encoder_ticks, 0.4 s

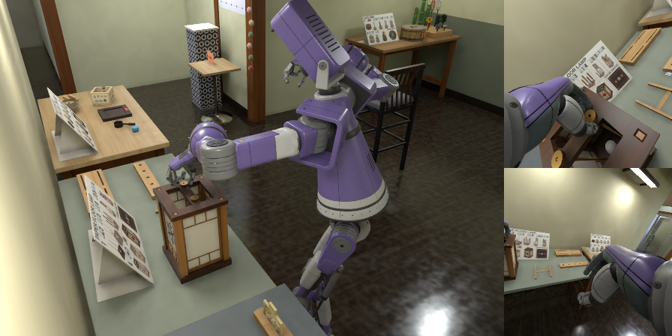R joints 132 119 -90 119 117 -71 -5, 288 -402 491, 17 38 -91, 95 19 26, 38, tips 15 20 124, 23 73 126, 6 73 125, -10 40 66. L joints 108 62 -106 122 49 -82 98, 456 262 315, 0 -1 -100, -86 -51 0, 31, tips 15 -23 125, 24 -69 126, 6 -70 126, -10 -40 65. Torso joints 521. Base. Camera -284 1276 1095, 36 -78 -51, -91 -41 -2
3550,3405,1025,3400,3377,1238,1992,38,15,20,124,23,73,126,6,73,125,-10,40,66,3277,2751,840,3439,2609,1116,3158,31,15,-23,125,24,-69,126,6,-70,126,-10,-40,65,521,0,0,2048

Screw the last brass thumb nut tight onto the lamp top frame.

3552,3406,1029,3400,3379,1235,1993,38,14,20,125,23,73,126,6,73,125,-10,40,66,3285,2550,834,3249,2839,829,3672,28,15,-26,125,24,-67,126,6,-67,126,-10,-40,66,519,0,0,2048
